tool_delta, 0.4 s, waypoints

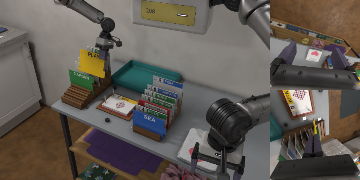R -172 662 1255, -17 94 -30, -48 -34 -81, 2. L 205 556 434, 0 100 0, -92 0 40, 94. Base. Camera 943, 0 57 82, 100 0 0

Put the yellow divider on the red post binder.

R564490503463500500498 L500500500 B500500500
